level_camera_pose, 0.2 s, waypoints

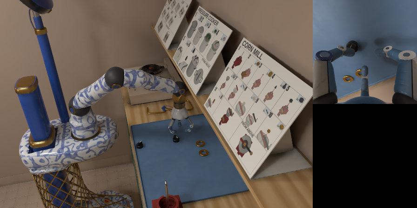R 52 980 1346, 0 100 1, 84 -1 54, 51, tips 0 -34 135, 29 17 135, -29 17 135. Base. Camera 1034, -4 52 86, 100 8 0
R513745586500600501584499554051t500500500i500500500m500500500 B500500500

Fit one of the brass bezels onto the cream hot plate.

R526750566500600501595500532052t500499500 B500499500
